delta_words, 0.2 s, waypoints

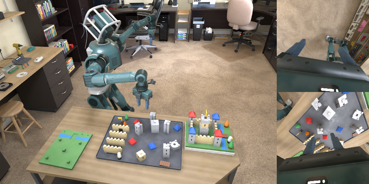R -14 773 970, 0 100 1, 79 1 -61, 50. L 90 690 1806, 0 100 1, -23 1 -97, 110. Base. Camera 1006, -3 57 82, 100 5 0

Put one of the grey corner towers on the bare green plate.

R right 3 down 11 near 9 cw 16 L right 0 tipaway 0 B500500500
